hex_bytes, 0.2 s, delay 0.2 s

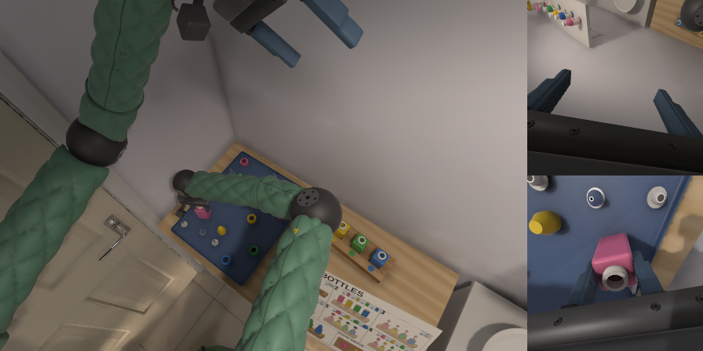R -312 1098 483, 0 100 0, -99 0 17, 44. L 48 256 322, 72 67 -18, -48 68 55, 110. Base. Camera 1169, -5 87 49, 100 6 0

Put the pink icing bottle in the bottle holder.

7FC7BD720800800800B487FC8057FF800800800000800800800
